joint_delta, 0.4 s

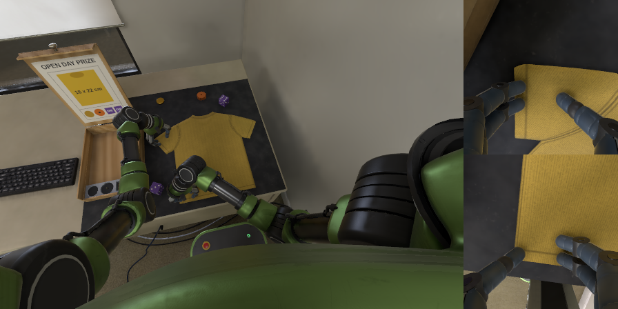R joints -46 2 98 34 -79 121, 333 131 20, -1 0 -100, 26 -97 0, 36, tips 0 -27 145, 12 26 147, -12 26 147. L joints 6 23 70 37 -76 111, 638 215 19, 0 0 -100, 51 -86 0, 35, tips 0 27 146, 12 -26 146, -12 -26 146. Torso joints 597. Base. Head -12 64. Camera 94 -12 839, 43 -9 -90, -21 -98 0

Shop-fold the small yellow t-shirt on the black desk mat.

R501500490502507494501t500500500i500501500m500501500 L500502486502509493501t500500500i500500500m500500500 B500500500
